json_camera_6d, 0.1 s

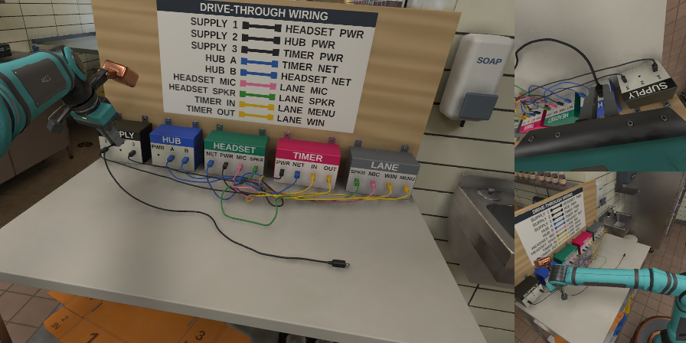R -373 -82 865, 18 57 80, -89 -24 38, 12. Base. Camera 490, 6 -89 -46
{"arm": {"position": [-0.373, -0.082, 0.865], "rotation": [-0.411, 0.782, -0.469, -0.894, -0.243, 0.378], "gripper": 0.012}, "base": [0.000, 0.000, 0.000]}

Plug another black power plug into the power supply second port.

{"arm": {"position": [-0.414, -0.088, 0.924], "rotation": [-0.262, 0.816, -0.516, -0.962, -0.175, 0.211], "gripper": 0.000}, "base": [0.000, 0.000, 0.000]}
